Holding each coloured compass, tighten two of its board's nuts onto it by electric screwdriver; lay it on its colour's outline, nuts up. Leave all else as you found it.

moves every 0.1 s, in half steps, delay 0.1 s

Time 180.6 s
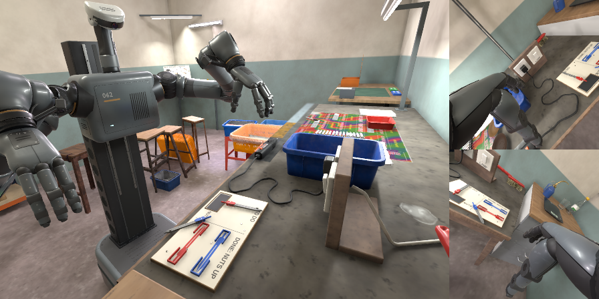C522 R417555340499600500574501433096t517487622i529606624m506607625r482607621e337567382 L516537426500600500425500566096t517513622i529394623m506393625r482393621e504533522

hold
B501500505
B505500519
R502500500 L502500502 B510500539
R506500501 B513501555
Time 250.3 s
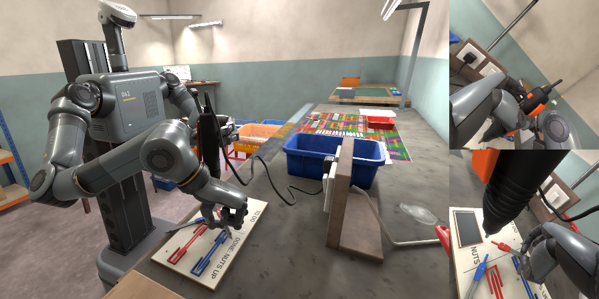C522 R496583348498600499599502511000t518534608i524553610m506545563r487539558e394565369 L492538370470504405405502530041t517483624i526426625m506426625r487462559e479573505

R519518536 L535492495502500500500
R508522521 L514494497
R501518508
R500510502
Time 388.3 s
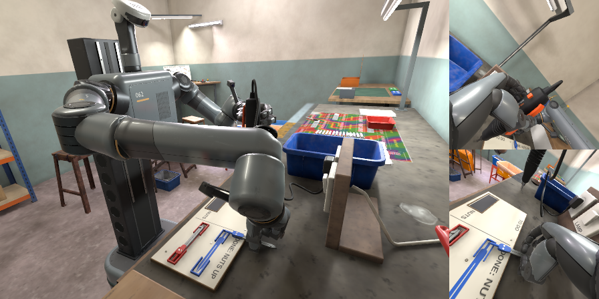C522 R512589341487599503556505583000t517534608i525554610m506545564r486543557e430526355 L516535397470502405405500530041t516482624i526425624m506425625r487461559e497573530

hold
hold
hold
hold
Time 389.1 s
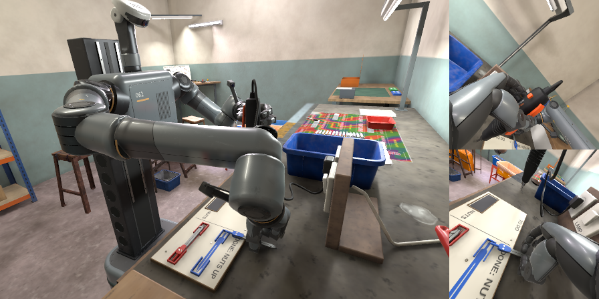C522 R512589341487599503556505583000t517534608i525554610m506545564r487542557e430526355 L516535397470502405405500530041t516482624i526425624m506425625r487461559e497573530

hold
Rr500499501
hold
hold
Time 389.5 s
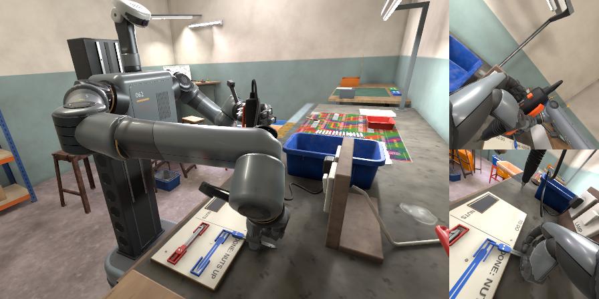C522 R512589341487599503556505583000t517534608i525554610m506545564r487540558e430526355 L516535397470502405405500530041t516482624i526425624m506425625r487461559e497573530

hold
hold
hold
hold
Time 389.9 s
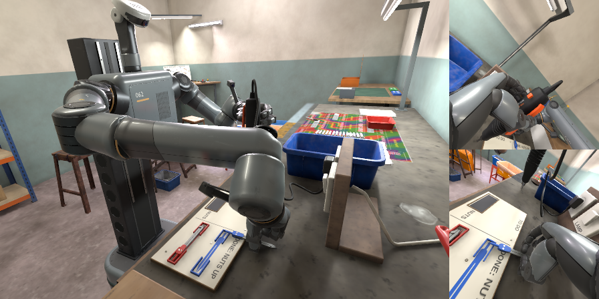C522 R512589341487599503556505583000t517534608i525554610m506545564r487540558e430526355 L516535397470502405405500530041t516482624i526425624m506425625r487461559e497573530

hold
hold
hold
hold
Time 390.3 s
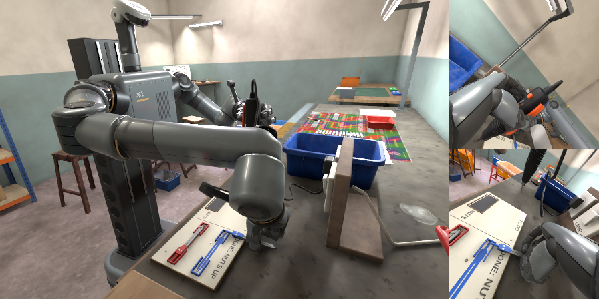C522 R512589341487599503556505583000t517534608i525554610m506545564r487540558e430526355 L516535397470502405405500530041t516482624i526425624m506425625r487461559e497573530

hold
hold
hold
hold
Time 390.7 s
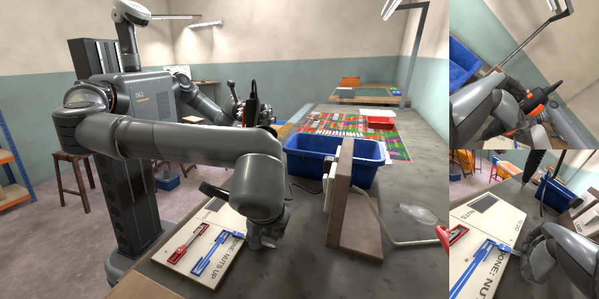C522 R512589341487599503556505583000t517534608i525554610m506545564r487540558e430526355 L516535397470502405405500530041t516482624i526425624m506425625r487461559e497573530

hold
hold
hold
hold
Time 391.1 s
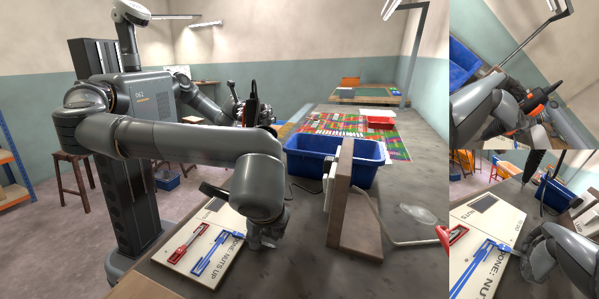C522 R512589341487599503556505583000t517534608i525554610m506545564r487540558e430526355 L516535397470502405405500530041t516482624i526425624m506425625r487461559e497573530

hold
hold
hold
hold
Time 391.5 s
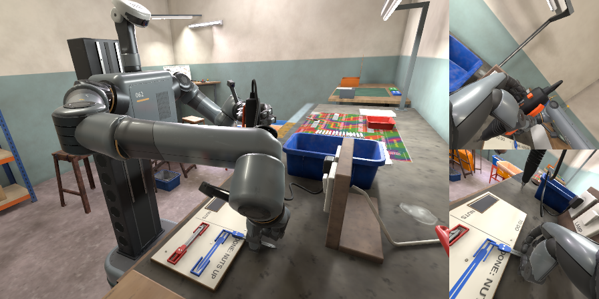C522 R512589341487599503556505583000t517534608i525554610m506545564r487540558e430526355 L516535397470502405405500530041t516482624i526425624m506425625r487461559e497573530

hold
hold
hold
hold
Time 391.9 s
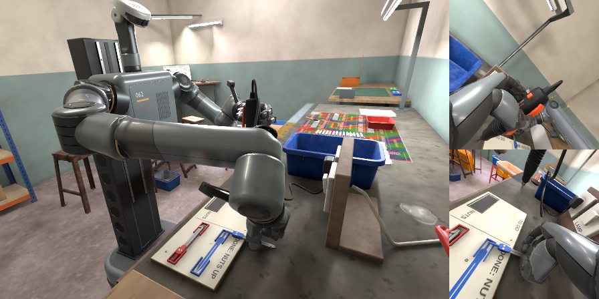C522 R512589341487599503556505583000t517534608i525554610m506545564r487540558e430526355 L516535397470502405405500530041t516482624i526425624m506425625r487461559e497573530

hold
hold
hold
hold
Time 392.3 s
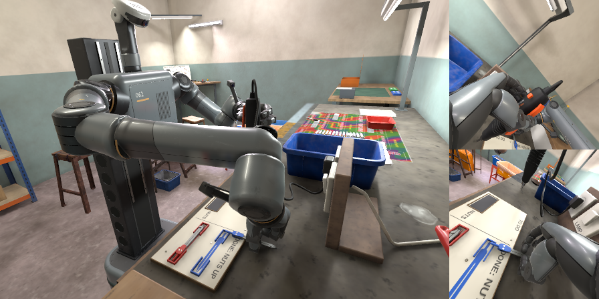C522 R512589341487599503556505583000t517534608i525554610m506545564r487540558e430526355 L516535397470502405405500530041t516482624i526425624m506425625r487461559e497573530

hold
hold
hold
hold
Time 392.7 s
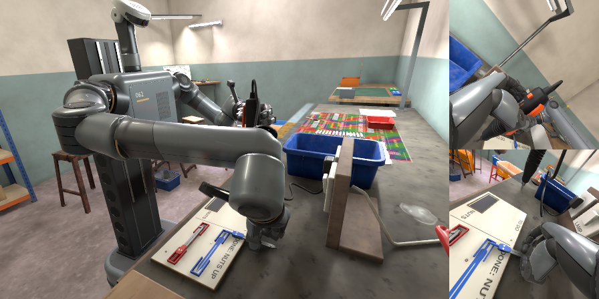C522 R512589341487599503556505583000t517534608i525554610m506545564r487540558e430526355 L516535397470502405405500530041t516482624i526425624m506425625r487461559e497573530

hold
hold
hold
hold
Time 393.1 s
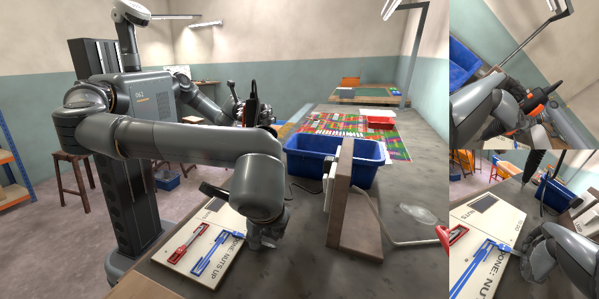C522 R512589341487599503556505583000t517534608i525554610m506545564r487540558e430526355 L516535397470502405405500530041t516482624i526425624m506425625r487461559e497573530

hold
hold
R500498500498502498500
R498494500498502496500
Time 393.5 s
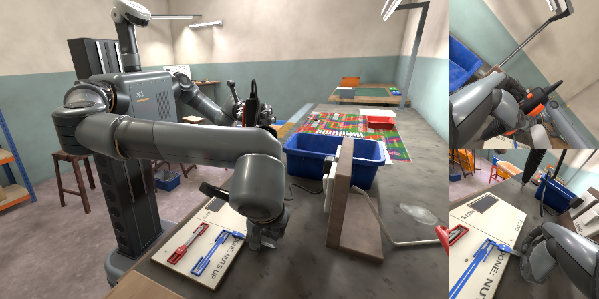C522 R512589341487599502557505582000t517534608i525554610m506545564r487540558e429526355 L516536397470502405405500530041t516482624i526425624m506425625r487461559e497573530

R498488500497502492500
R496484502495502488500
R487480515495504486500
R471480530495508488500
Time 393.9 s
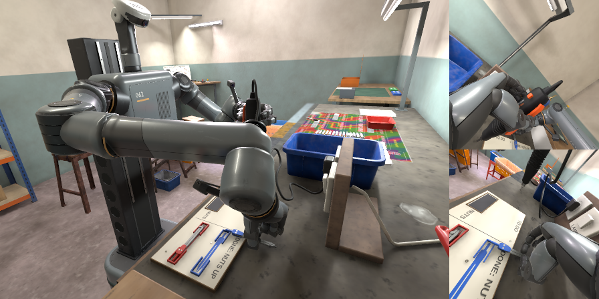C522 R511586342495600499559504581000t517534608i524553609m506545564r487540558e421524352 L516536397470502405405500530041t516482624i526425624m506425625r487461559e497573530

R458488545497508492500
R449494556498508496500
R447498560500508498500e426470492
R446498562502508498500e432470496
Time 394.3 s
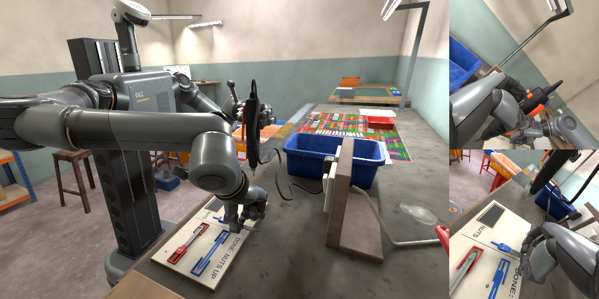C522 R501585353499600497564503577000t517534608i524553609m506545564r487540558e404518348 L516535397470502405405500530041t516482624i526425624m506425625r487461559e497573530

R446498562502508500500e438470501
R449500560500506500500
R455500550500506500500
R464500539
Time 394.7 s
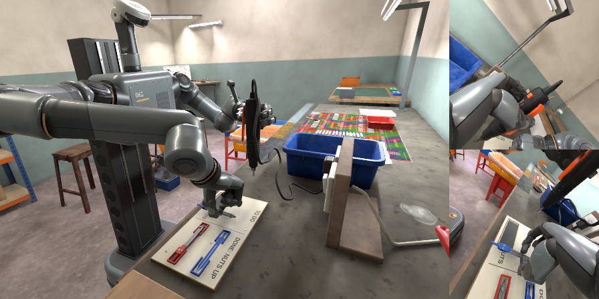C522 R490585365499600497568503573000t517534608i524553609m506545564r487540558e392512349 L516535397470502405405500530041t516482624i526425624m506425625r487461559e497573530

R478504524500504500500
R487506515
R493506507502500500500
hold
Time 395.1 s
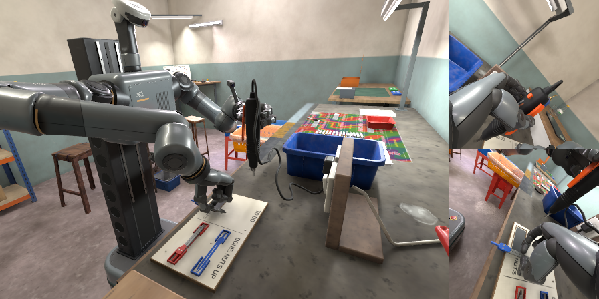C522 R487586369499600498569502572000t517534608i524553609m506545564r487540558e388511349 L516535397470502405405500530041t516482624i526425624m506425625r487461559e497573530

hold
hold
hold
hold
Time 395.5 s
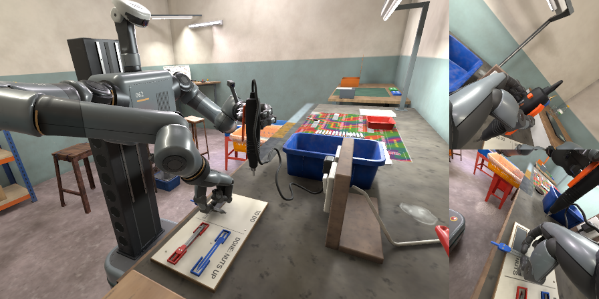C522 R487586369499600498569502572000t517534608i524553609m506545564r487540558e388511349 L516535397470502405405500530041t516482624i526425624m506425625r487461559e497573530

hold
hold
hold
hold
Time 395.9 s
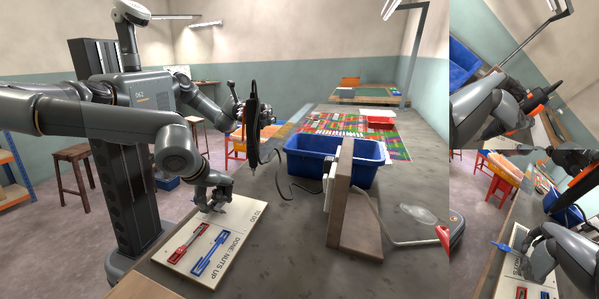C522 R487586369499600498569502572000t517534608i524553609m506545564r487540558e389511349 L516535397470502405405500530041t516482624i526425624m506425625r487461559e497573530

hold
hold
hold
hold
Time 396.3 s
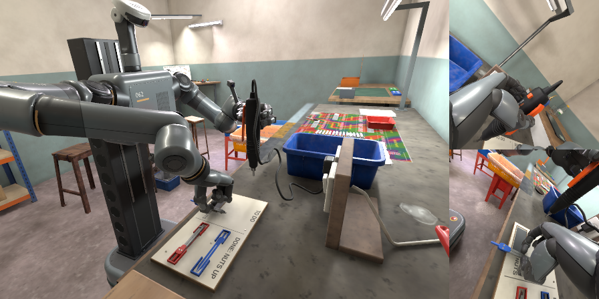C522 R487586369499600498569502572000t517534608i524553609m506545564r487540558e389511349 L516535397470502405405500530041t516482624i526425624m506425625r487461559e497573530

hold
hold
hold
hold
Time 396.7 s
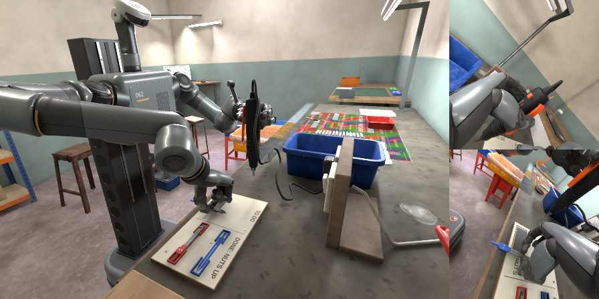C522 R487586369499600498569502572000t517534608i524553609m506545564r487540558e389511349 L516535397470502405405500530041t516482624i526425624m506425625r487461559e497573530

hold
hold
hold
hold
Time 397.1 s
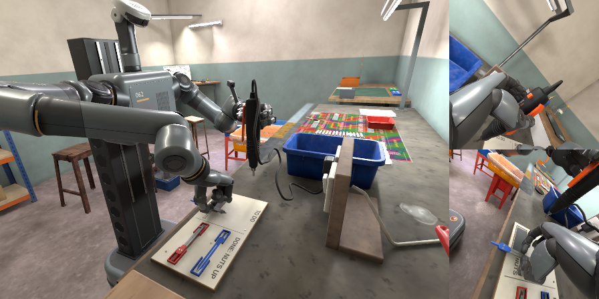C522 R487586369499600498569502572000t517534608i524553609m506545564r487540558e389511349 L516536397470502405405500530041t516482624i526425624m506425625r487461559e497573530

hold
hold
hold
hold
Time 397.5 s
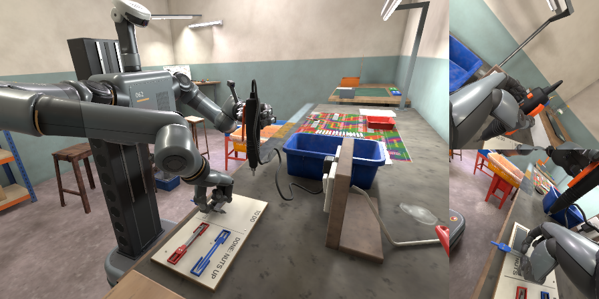C522 R487586369499600498569502572000t517534608i524553609m506545564r487540558e389511349 L516536397470502405405500530041t516482624i526425624m506425625r487461559e497573530

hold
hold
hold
R500500502500498500500
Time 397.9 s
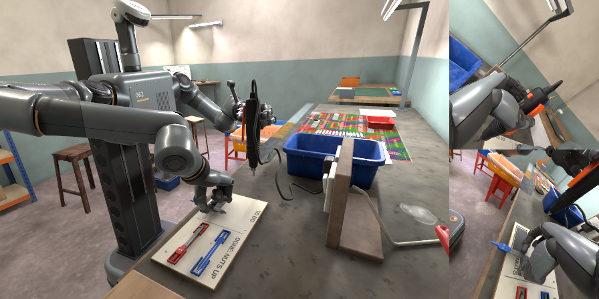C522 R487586369499600498569502572000t517534608i524553609m506545564r487540558e389511349 L516536397470502405405500530041t516482624i526425624m506425625r487461559e497573530

R500502502500496500500
R498504500500494500500
R498504500500494500500
R500502502498494500500
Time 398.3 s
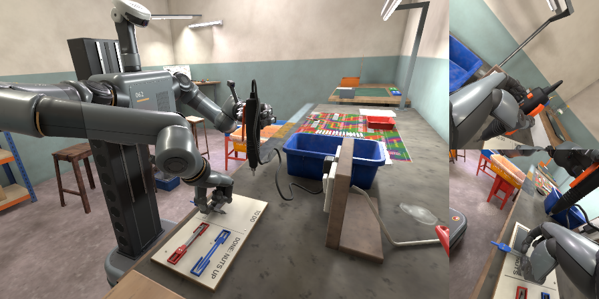C522 R487587369499600498567502575000t517534608i524553609m506545564r487540558e389512349 L516536397470502405405500530041t516482624i526425624m506425625r487461559e497573530

R500502502
R500504502
R500504500
R500504500
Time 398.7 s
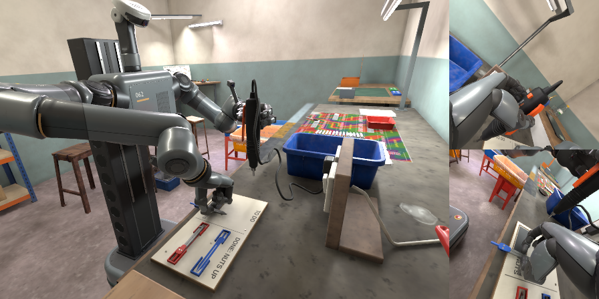C522 R487588369499600497565503576000t517534608i524553609m506545564r487540558e390512349 L516535397470502405405500530041t516482624i526425624m506425625r487461559e497573530

R498500500
hold
hold
hold
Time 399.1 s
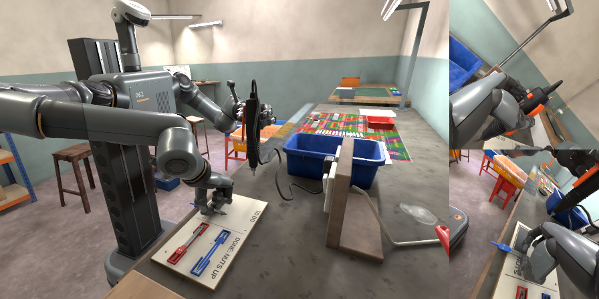C522 R487588369499600497565503576000t517534608i524553609m506545564r487540558e390512349 L516536397470502405405500530041t516482624i526425624m506425625r487461559e497573530

hold
hold
hold
hold
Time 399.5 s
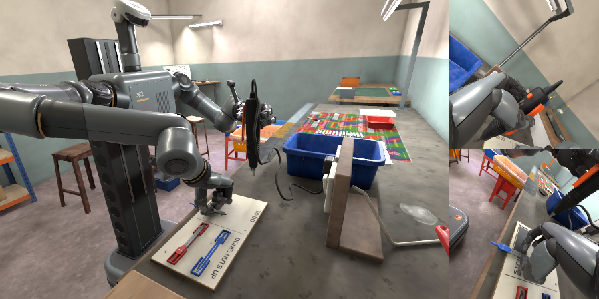C522 R487588369499600497565503576000t517534608i524553609m506545564r487540558e390512349 L516535397470502405405500530041t516482624i526425624m506425625r487461559e497573530

hold
hold
hold
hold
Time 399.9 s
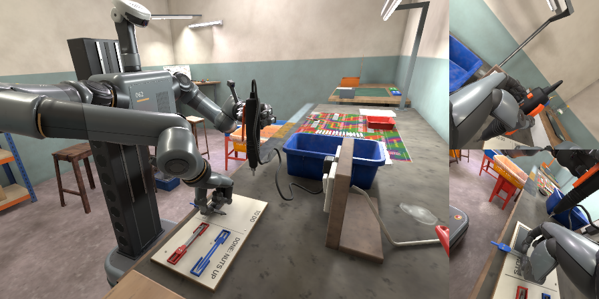C522 R487588369499600497565503576000t517534608i524553609m506545564r487540558e390512349 L516535397470502405405500530041t516482624i526425624m506425625r487461559e497573530

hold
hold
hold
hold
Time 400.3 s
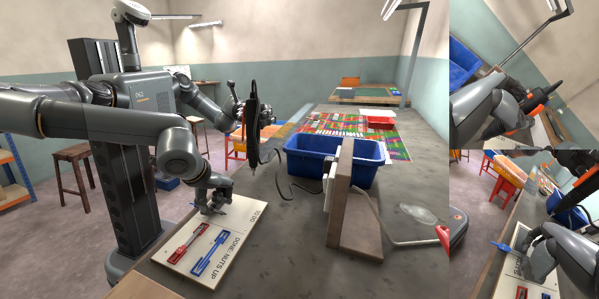C522 R487588369499600497565503576000t517534608i524553609m506545564r487540558e390512349 L516535397470502405405500530041t516482624i526425624m506425625r487461559e497573530

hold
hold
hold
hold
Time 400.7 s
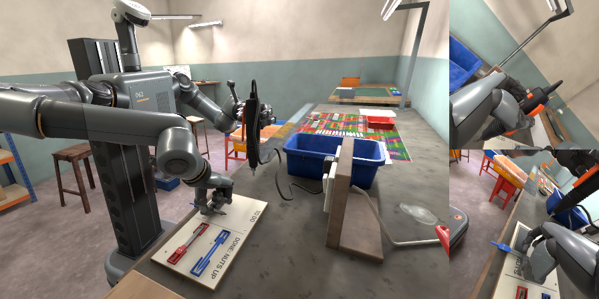C522 R487588369499600497565503576000t517534608i524553609m506545564r487540558e390512349 L516535397470502405405500530041t516482624i526425624m506425625r487461559e497573530

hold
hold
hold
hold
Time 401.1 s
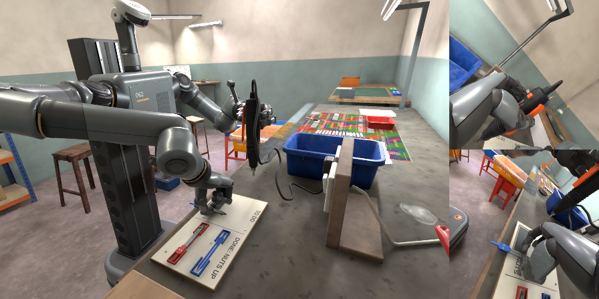C522 R487588369499600497565503576000t517534608i524553609m506545564r487540558e390512349 L516535397470502405405500530041t516482624i526425624m506425625r487461559e497573530

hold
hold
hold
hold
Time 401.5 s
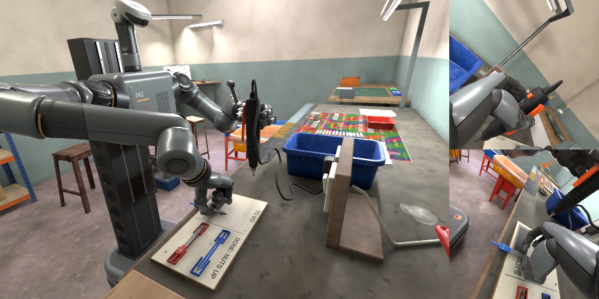C522 R487588369499600497565503576000t517534608i524553609m506545564r487540558e390512349 L516535397470502405405500530041t516482624i526425624m506425625r487461559e497573530

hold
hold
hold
Rt502507497i500493496r500499500
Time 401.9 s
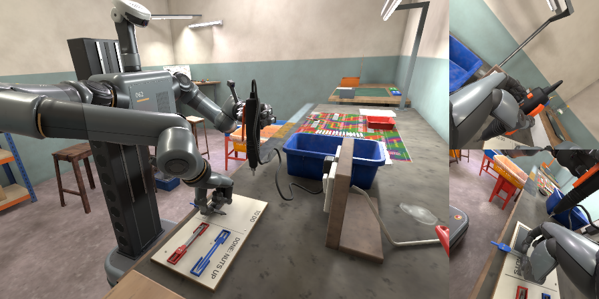C522 R487588369499600497565503576000t517534608i524553609m506545564r487540558e390512349 L516535397470502405405500530041t516482624i526425624m506425625r487461559e497573530

Rt501503499i500497499
Rt500499500i500501500r500501500
Rr500501500
Rt500497500i500502500
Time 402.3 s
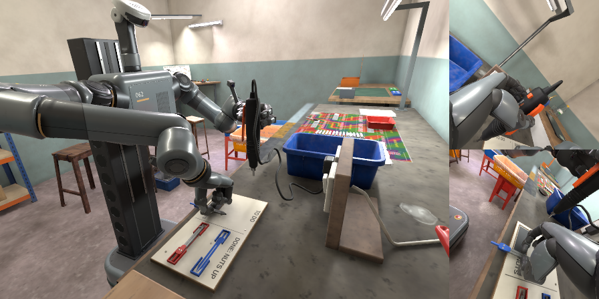C522 R487588369499600497565503576000t517533608i525554609m506545564r487540558e390512349 L516535397470502405405500530041t516482624i526425624m506425625r487461559e497573530

Rt500497500i500503500
Rt500495500i501508500m500499502r500500502
Rt500494500i501510500m500500506r500500505
Rt501497500m500500506r500499506
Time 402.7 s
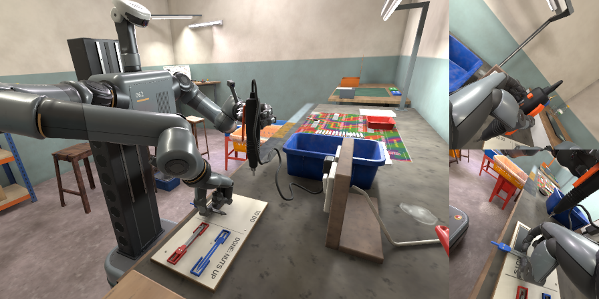C522 R487588369499600497565503576008t517528608i525561609m506544566r487540560e390512349 L516535397470502405405500530041t516482624i526425624m506425625r487461559e497573530

Rm500500506r500500505
Rm500499505r500500504
Rt500501499m500499504
hold
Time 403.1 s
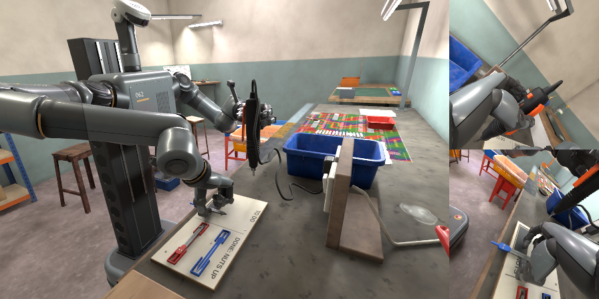C522 R487588369499600497565503576010t518527608i526565609m506543574r487540566e390512349 L516535397470502405405500530041t516482624i526425624m506425625r487461559e497573530

hold
R500498500
R500494500
R500490502
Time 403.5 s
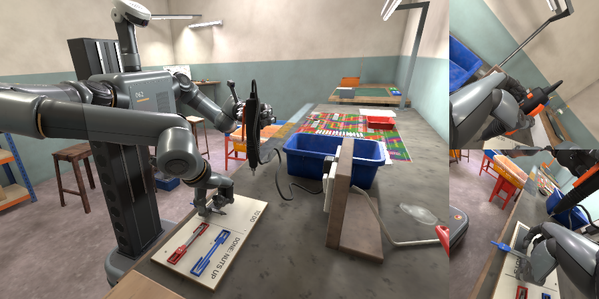C522 R487587369499600497565503576010t518528607i526565609m506543574r487540567e390512349 L516536397470502405405500530041t516482624i526425624m506425625r487461559e497573530

R500484502
R500478502
R498472500
R498470500
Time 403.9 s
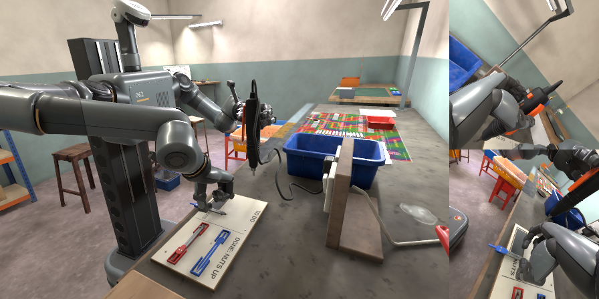C522 R487584369499600497565502576010t518528607i526565609m506543574r487540567e389511349 L516535397470502405405500530041t516482624i526425624m506425625r487461559e497573530

R498474500
R500480500
hold
hold
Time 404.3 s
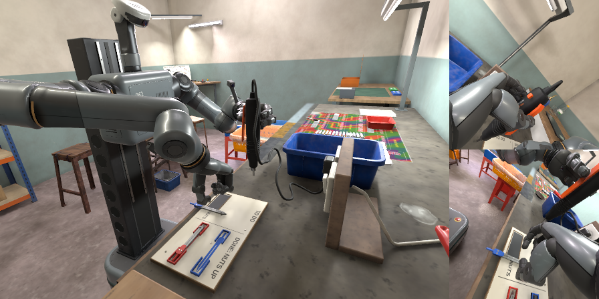C522 R487579369499600497565503576010t518528607i526565609m506543574r487540567e388510350 L516535397470502405405500530041t516482624i526425624m506425625r487461559e497573530

hold
hold
hold
hold
